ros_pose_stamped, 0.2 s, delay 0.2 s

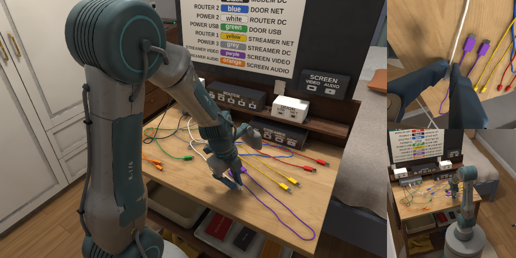R 412 -132 34, 20 -22 -96, 81 -51 29, 10. Base. Camera -169 -275 645, 74 37 -56, 41 -91 -5
pose: {position: {x: 0.4118, y: -0.1319, z: 0.0336}, orientation: {x: 0.869, y: 0.472, z: 0.036, w: 0.144}}
gripper: {position: 0.0099}
base: {forward: 0.0000, left: 0.0000, turn_left: 0.000}

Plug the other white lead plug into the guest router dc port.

pose: {position: {x: 0.4250, y: -0.0855, z: 0.0581}, orientation: {x: 0.771, y: 0.621, z: 0.061, w: 0.129}}
gripper: {position: 0.0066}
base: {forward: -0.0003, left: 0.0001, turn_left: 0.000}
